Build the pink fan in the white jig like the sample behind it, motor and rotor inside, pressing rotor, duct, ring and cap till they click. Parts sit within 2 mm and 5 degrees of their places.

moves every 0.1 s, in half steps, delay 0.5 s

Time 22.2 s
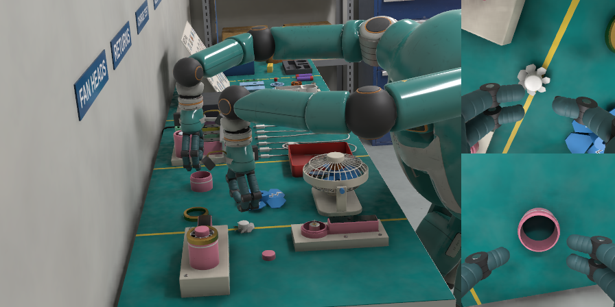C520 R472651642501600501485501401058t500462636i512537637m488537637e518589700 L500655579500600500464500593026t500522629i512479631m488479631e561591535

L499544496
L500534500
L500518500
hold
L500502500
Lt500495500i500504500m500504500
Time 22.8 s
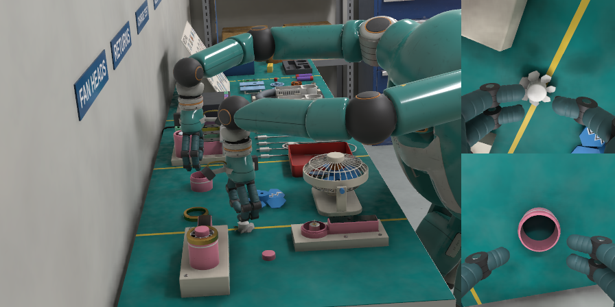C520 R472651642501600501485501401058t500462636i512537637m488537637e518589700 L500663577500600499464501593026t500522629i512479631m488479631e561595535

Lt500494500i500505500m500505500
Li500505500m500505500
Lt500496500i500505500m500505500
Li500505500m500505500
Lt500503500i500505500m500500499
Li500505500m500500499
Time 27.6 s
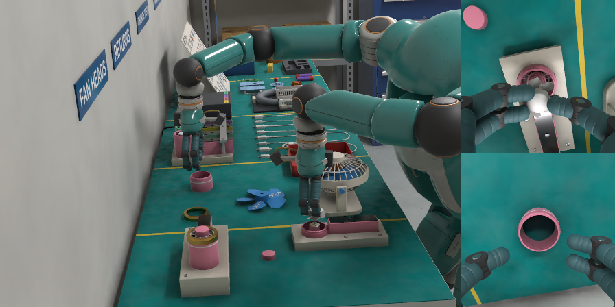C520 R472651642501600501485501401058t500462636i512537637m488537637e518589700 L537652562500600503524497597013t500517630i512489631m488484631e583589501

L500508500
L500506500
Lm500508496
Lt500493496i500502500m500509496
Lt500492496
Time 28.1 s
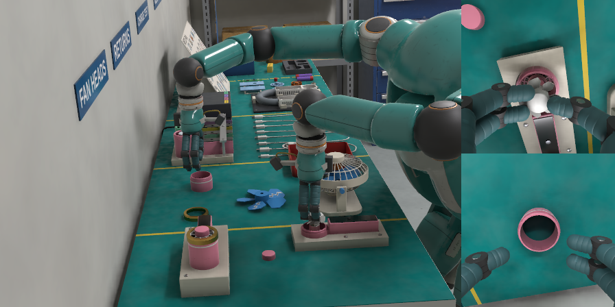C520 R472651642501600501485501401058t500462636i512537637m488537637e518589700 L537655562500600503524497597013t500517630i512489631m488484631e583591501

Lt500490495i500504499m500511495
L500510500t500485491i500508497m500515492
L500516500t500482488i500511495m500518490
L500522500
L502526499m500518490
L502530499i500513491m500517492
Li500513492
hold
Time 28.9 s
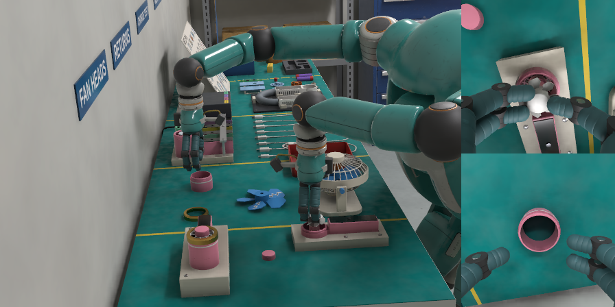C520 R472651642501600501485501401058t500462636i512537637m488537637e518589700 L537655562499600503524497597013t500517630i512489631m488484630e583591501

L502528499
hold
hold
R500508497498500501500 L500518500t500490495i500507497m500509497
R506518495 L502508499t500500501i500501500m500501500
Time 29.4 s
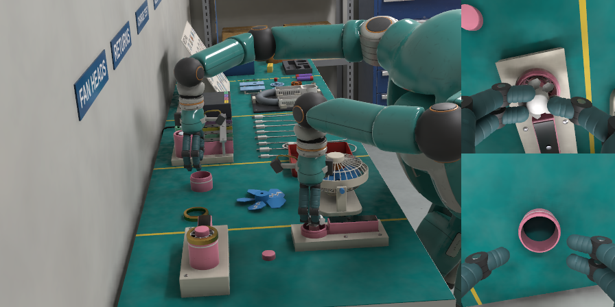C520 R473651642501600501485501401058t500462636i512537637m488537637e518589700 L537656562499600503524497597014t500517629i512489630m488484629e583591501

R507532496 L501506502t500502500i500499500m500499500
R506540498 Lt500503500i500497500m500497500
R506540498 Lt500504500i500496500m500496500
R502532499 Lt500500499i500499500m500499500
R500522500 L502496499t500505500i500490501m500496500
R500512500t500502497i500496494m500496494 L500490500i500488502m500497501
Rt500506493i500495493m500495493 L499488498t500503501i500490501
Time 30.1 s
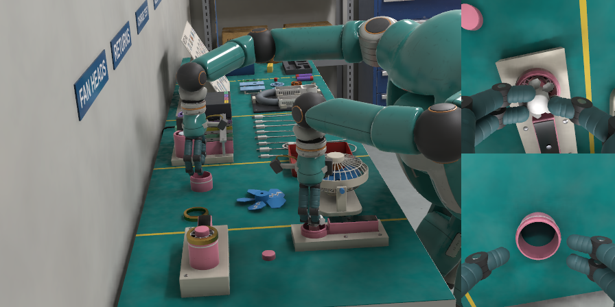C520 R474657641500600500485500401058t500462636i512537637m488537637e518592701 L537656562500600503524497597015t500518629i512489629m488484629e583592502

R500502500 L500488497t500498501i500499501m500501501
Rt500502497i500501500m500495497 L508478491
Rt500500504i500498501m500499501 L517468480i500503500
Rt500503504i500495500m500496501 L530462461500504500500
Rt500508502i500492499m500494500 L542460448499510498500
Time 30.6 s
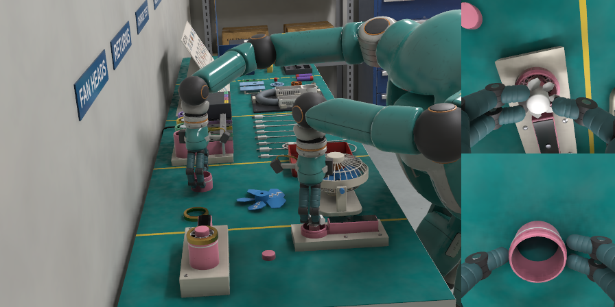C520 R474663641500600500485500401054t500463635i512534634m488535635e518595700 L537655562500600503524497597027t500524629i512479630m488479630e583591501

Rt500510499i500493498 L550458438499512498500
Rt500510495i500493496m500493496 L551458434499512498500
L553460433499510498500
Ri500493497m500494497 L553460436499510498500e580460470
Ri500494498 L553458436499512498500
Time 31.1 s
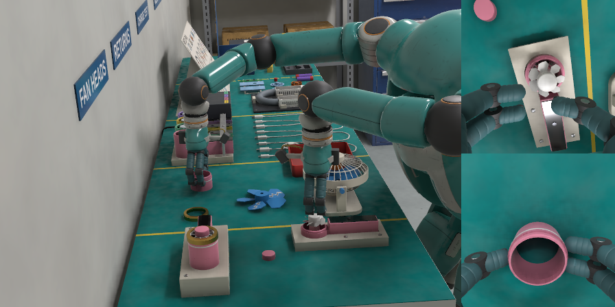C520 R474663641500600500485500401051t500464635i512532632m488532632e518595700 L542647555500600503526497597024t500521629i512480631m488480631e592585495

Rt500509497 L553460436499512498500
L547468441499512498500
L537472451499510498500
L528480465499510498500
L519486476499510498500
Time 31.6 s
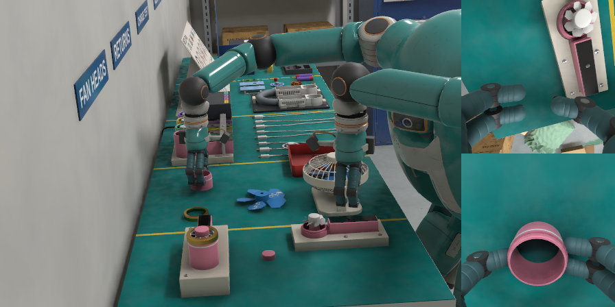C520 R474663641500600500485500401049t500465633i512531630m488531630e518594700 L556635537500600502536498593023t500521629i512480631m488480631e614575485

L509492486499506498500
hold
hold
hold
hold
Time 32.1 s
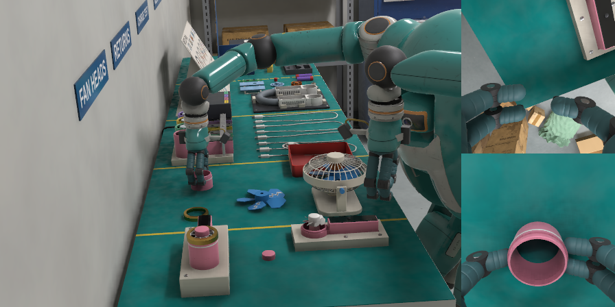C520 R474663641500600500485500401049t500465633i512531630m488531630e518595700 L567627524501600500546499589023t500521629i512480631m488480631e630570483

R500492500
R502484496
R513478481
R528476462
R541472443
R552472428
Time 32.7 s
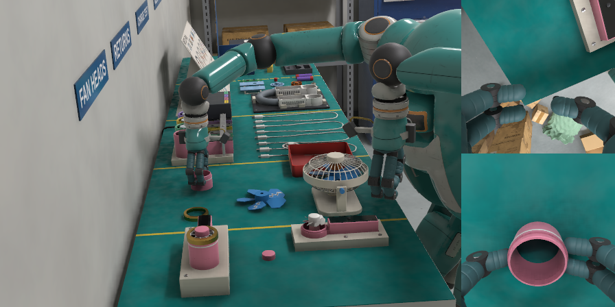C520 R474663641500600500485500401049t500465633i512531630m488531630e518594700 L567626522501600500547500588023t500521629i512480631m488480631e630569483

R556472422e486490457
R559472419e485490447
R560472416e487494442
R560474416499500498500e490496437
R561478418e492496433
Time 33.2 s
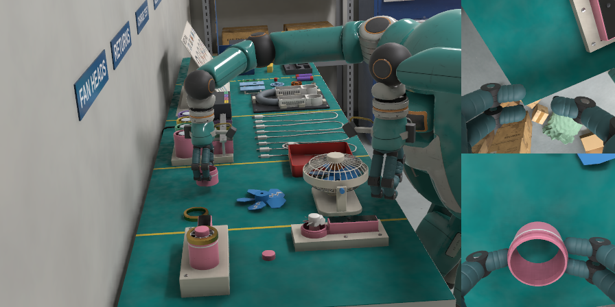C520 R481656631500600500485500401049t500465633i512531630m488531630e516593695 L567626523501600500547500588023t500521629i512480631m488480631e630569483

R560476416
R561482415
R560480413t500510497i500494499m500495500 L500500500
R560482416
R560484416
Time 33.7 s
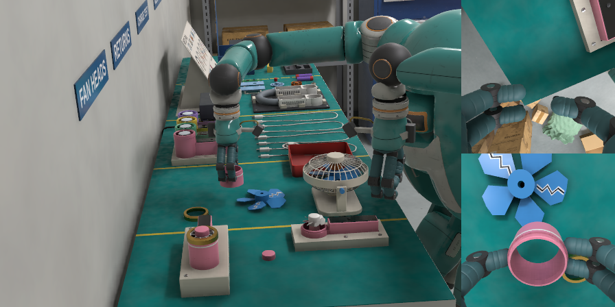C520 R497649608500600500484500401049t500465633i512531630m488531630e513591679 L567626522501600500547500588023t500521629i512480631m488480631e630569483

R560490413
R560494416e523492414
R553502427e525492425
R544508438
R530518458
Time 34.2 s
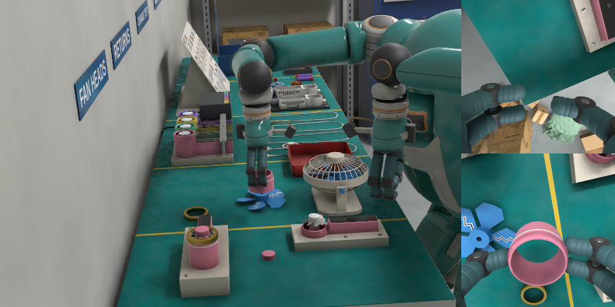C520 R514643584500600500484500401049t500466633i512532631m488532631e514590656 L567627523501600500547500588023t500521629i512480631m488480631e630569483

R517522477
R506514492
hold
hold
R500500500
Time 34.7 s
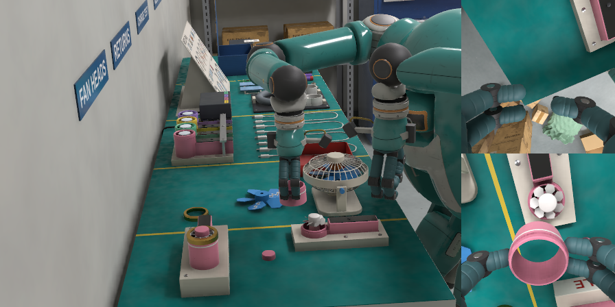C520 R528643564500600500485500401049t500466633i512532631m488532632e521590638 L567627522501600500547500588023t500521629i512480631m488480631e630569483

R502502499
R516504500500500503500
R530508498498500507500
R533512498
R524514497
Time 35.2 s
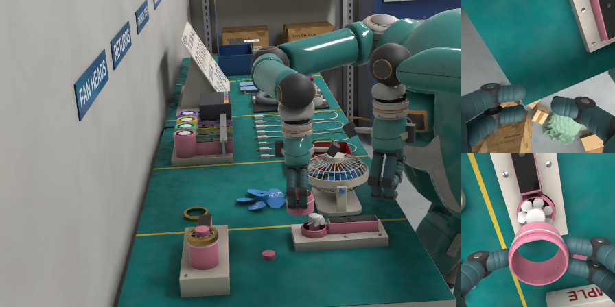C520 R529646562500600499485499401049t500466633i512532631m488532632e521591637 L567627523501600500547500588023t500521629i512480631m488480631e630569483

R513514499
R504512499
R500510500
R500510500
R500510500
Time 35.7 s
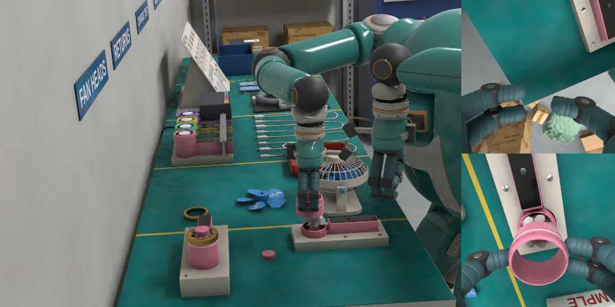C520 R535648562497600498485498401049t500466633i512532631m488532632e522592635 L567627523501600500547500588023t500521629i512480631m488480631e630569483

R500512500
R498514501
R500514500
R500514500
R502514499
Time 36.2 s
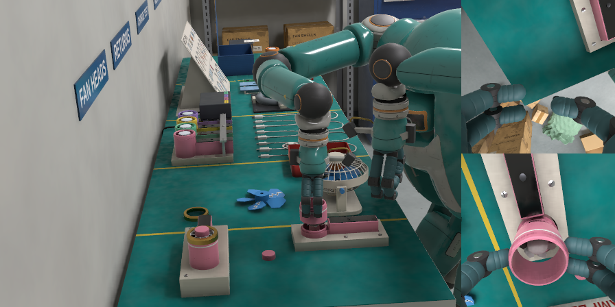C520 R536651562497600499485498401049t500466633i512532631m488532632e522594635 L567627523501600500547500588023t500521629i512480631m488480631e630569483

R500512500
R500510500
hold
hold
Rt500511496i500491498m500491498
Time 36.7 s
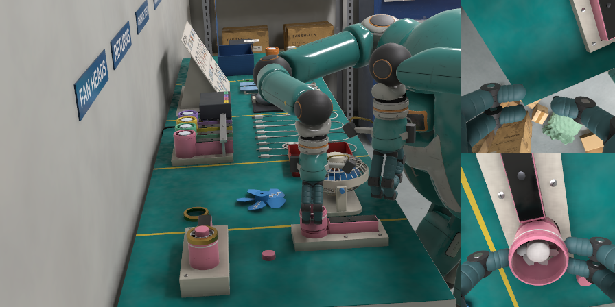C520 R536655562497600499485498401049t500466633i512532631m488532632e522596635 L567627523501600500547500588023t500521629i512480631m488480631e630569483

R498510501t500519492i500485495m500485495
R498516501t500525488i500480492m500480492
R498520501i500480493
R500524500t500524488i500480493m500480493
R498528501t500524490i500479492m500480492
R498530501
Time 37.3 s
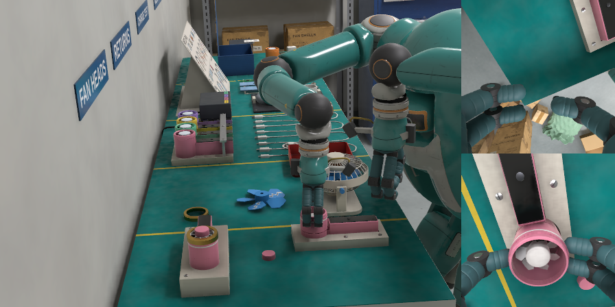C520 R536656562497600498485498401048t500467632i512532631m488532631e523597635 L567627523501600500547500588023t500521629i512480631m488480631e630569483

R498532501
hold
R498532501
hold
hold
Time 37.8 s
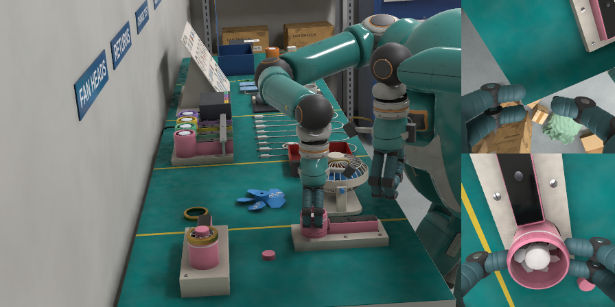C520 R536657561497600498485497401048t500466630i512531629m488531629e523597635 L568627523501600500547500588023t500521629i512480631m488480631e630569483

R498532504
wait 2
R497522503t500513497i500490498m500490498
R497512503t500500501i500499500m500499500
R498510501t500498502i500501502m500501501
Rt500497504i500502505m500502504
R500508503t500497505i500503506m500503505
R500500503t500501501i500499500m500499500
R500494500t500499504i500503506m500504506
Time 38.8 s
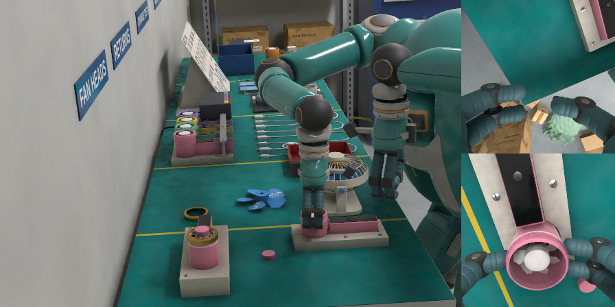C520 R536657561497600498485498401048t500465629i512531628m488530629e523598635 L567627523501600500547500588023t500521629i512480631m488480631e630569483

R500488500t500499503i500503505
R500480500t500498504i500505507m500505506
R500472500i500502502
R500470500
R498472501t500499502i500502503m500503504 L500502503
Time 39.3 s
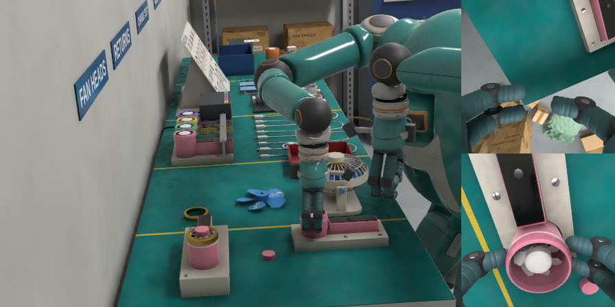C520 R536658562497600498485498401054t500463634i512534633m488533633e523598635 L567626523501600500547500588023t500521629i512480631m488480631e630569483

R492470515t500496506i500505506m500505507 L495502518500502500500
R482468531 L488504537500504500500
R467472553 L479506558500506500500
R454478575502500499500t500499501 L474506573
R449484587 L468508589498504501500e409510521
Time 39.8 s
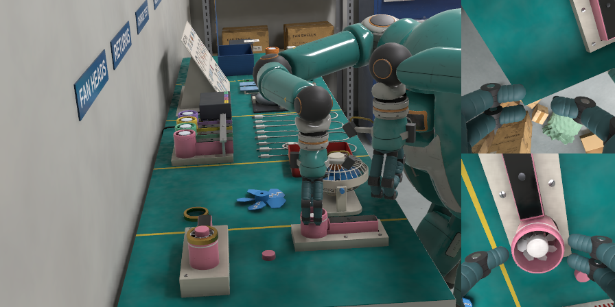C520 R536651562497600498485498401061t500461638i512539639m488539639e522594635 L567626523501600500547500588023t500521629i512480631m488480631e630569483

R447488591 L466508598498504501500
R447490594502500499500 L468508603500504500500
R444492594e488488596 L466510601500504500500
R444492594502500499500e494486593 L465508603500504500500
R447494594e501490592 L465508603501504502500
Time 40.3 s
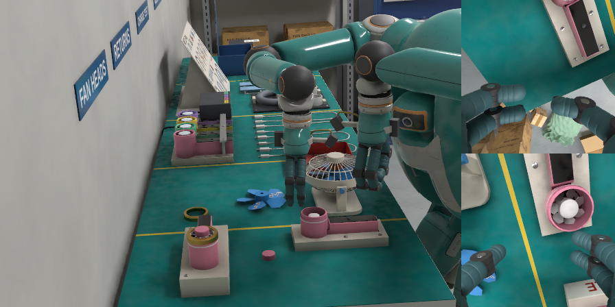C520 R526644578497600499484498401070t500456644i512543645m488543645e516591652 L561628540501600500551500586023t500521629i512480631m488480631e613573486

R446494593502500499500e508490591 L466508601501504502500
R446494593e513488584 L466508601501506502500
R446498593502500499500e517488581 L466510601
R446498593 L466508601500504500500
R444494591502500499500 L465506603500504500500
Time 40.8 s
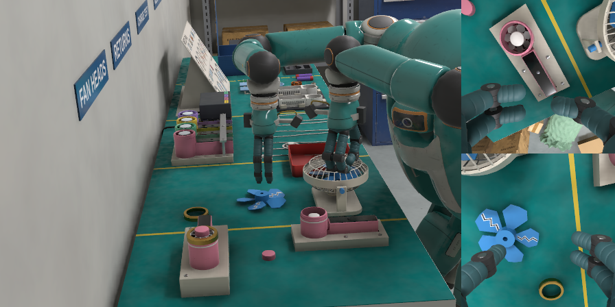C520 R511641604498600499485499401070t500456644i512543645m488543645e513589679 L552630568501600499554500584023t500521629i512480631m488480631e584576502

R446498593 L466510601501504502500
R452498582 L466508601501504502500
R460498567 L468508600501504502500
R470500550502500499500 L471508589501506502500
R479500534 L475506572
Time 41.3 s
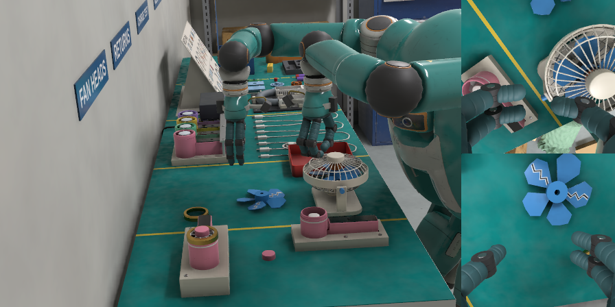C520 R496640630500600500485500401070t500456644i512543645m488543645e518585701 L542632597501600499558500582023t500521629i512480631m488480631e564578526

R490500516 L481504554501504502500
L488502537501504502500
L493500519
R499500498
hold
